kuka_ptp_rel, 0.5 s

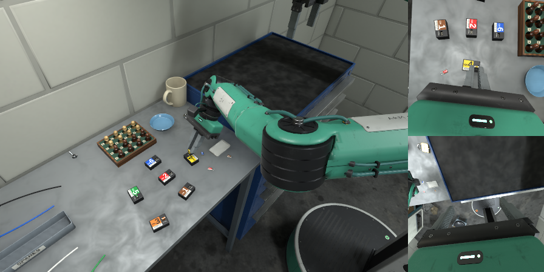R joints 101 1 -76 75 -83 106 -103, 568 108 1243, 0 0 -100, 0 -100 0, 110. L joints 87 53 -107 86 63 -85 121, 645 487 940, 6 49 -87, 99 -13 -1, 10. Torso joints 707. Camera 260 849 1545, 47 -51 -72, -72 -70 3

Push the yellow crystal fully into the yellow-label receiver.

L: PTP_REL {A1 -0.26, A2 0.94, A3 -0.20, A4 1.18, A5 -1.37, A6 1.94, A7 -2.91}
L: GRIP(2.1)
